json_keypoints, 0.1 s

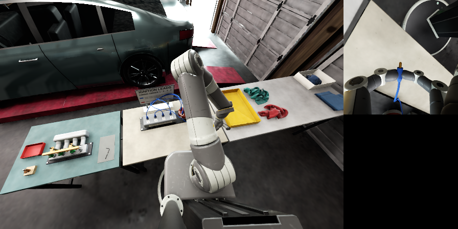R 377 -155 814, -9 9 -99, -73 67 13, 5, tips 0 -17 156, 30 127 155, 0 11 160, -30 126 156. Base. Camera 10 155 1652, 54 -2 -84, -3 -100 0
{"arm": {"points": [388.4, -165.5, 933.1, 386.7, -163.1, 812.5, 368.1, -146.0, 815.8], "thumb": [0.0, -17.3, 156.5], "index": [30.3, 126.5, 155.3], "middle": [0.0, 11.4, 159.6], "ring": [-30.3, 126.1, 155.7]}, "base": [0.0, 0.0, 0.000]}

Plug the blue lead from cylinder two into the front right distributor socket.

{"arm": {"points": [410.3, -175.0, 956.8, 422.6, -149.3, 839.8, 407.5, -136.5, 842.8], "thumb": [0.0, -4.1, 149.0], "index": [30.3, 126.4, 155.4], "middle": [0.0, -10.7, 145.0], "ring": [-30.3, 126.6, 155.1]}}
